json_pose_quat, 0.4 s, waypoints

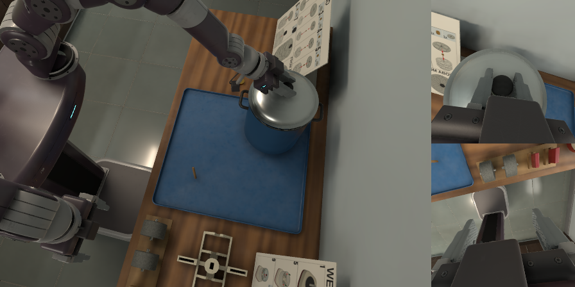R 333 -196 341, 0 0 -100, 0 -100 0, 94. L 697 307 281, 77 14 -62, 18 -98 0, 35. Base. Camera 606 -194 971, -10 37 -92, 97 24 0
{"right": {"position": [0.333, -0.196, 0.341], "rotation": [0.000, 1.000, 0.000, -0.001], "gripper": 0.094}, "left": {"position": [0.697, 0.307, 0.281], "rotation": [0.039, -0.896, -0.083, -0.435], "gripper": 0.035}, "base": [0.000, 0.000, 0.000]}

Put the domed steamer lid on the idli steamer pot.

{"left": {"position": [0.697, 0.307, 0.275], "rotation": [0.039, -0.895, -0.080, -0.436], "gripper": 0.025}, "base": [0.001, -0.001, 0.000]}
